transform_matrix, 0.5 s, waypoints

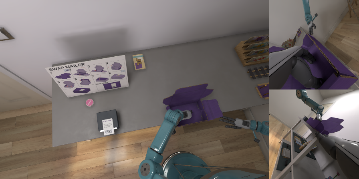R 354 -283 721, 31 41 -85, 51 69 52, 30, tips 55 104 74, 27 143 97, 4 154 102. L 493 22 817, 24 -5 -97, 13 99 -2, 61, tips 13 -9 124, 20 -85 124, 4 -86 125. Base. Camera 386 373 1812, 34 -11 -93, -31 -95 0
right matrix: -0.801 0.510 0.313 0.354 0.598 0.686 0.415 -0.283 -0.004 0.520 -0.854 0.721; gripper: 0.030; thumb: 0.055 0.104 0.074; index: 0.027 0.143 0.097; middle: 0.004 0.154 0.102
left matrix: -0.961 0.130 0.244 0.493 0.121 0.991 -0.050 0.022 -0.248 -0.019 -0.969 0.817; gripper: 0.061; thumb: 0.013 -0.009 0.124; index: 0.020 -0.085 0.124; middle: 0.004 -0.086 0.125
base: 0.000 0.000 0.000

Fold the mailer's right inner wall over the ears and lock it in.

right matrix: -0.853 0.459 0.249 0.365 0.522 0.750 0.407 -0.272 0.000 0.477 -0.879 0.796; thumb: 0.056 0.104 0.074
left matrix: -0.963 0.126 0.238 0.494 0.123 0.992 -0.030 0.026 -0.240 0.000 -0.971 0.805; gripper: 0.062; thumb: 0.015 -0.008 0.124; index: 0.021 -0.085 0.126
